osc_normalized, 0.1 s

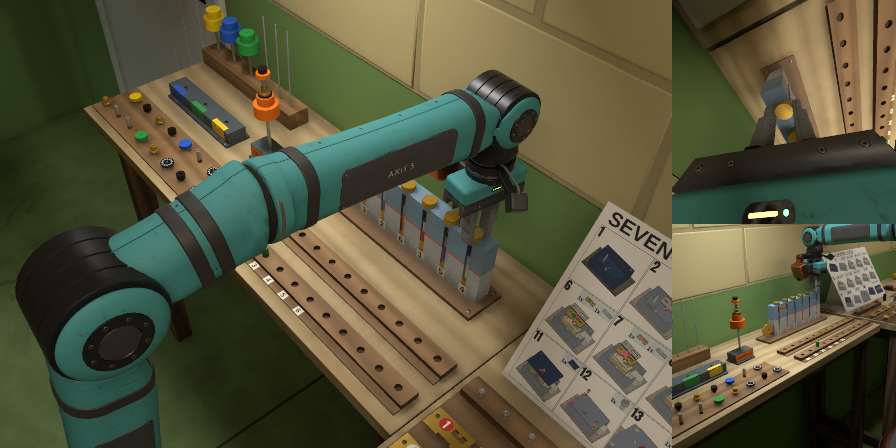R 658 -184 137, 0 0 -100, -92 40 0, 24. Camera -64 -468 885, 57 44 -70, 60 -80 -1

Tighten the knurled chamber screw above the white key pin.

[0.000, 0.003, -0.001, 0.000, 0.000, -0.006, 0.75]
